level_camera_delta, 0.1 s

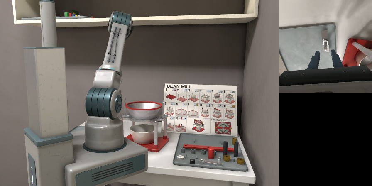R -160 358 1457, 0 100 0, 98 0 -21, 33. Base. Camera 495, 0 17 98, 100 0 0

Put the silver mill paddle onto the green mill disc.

R501510501 B500500500
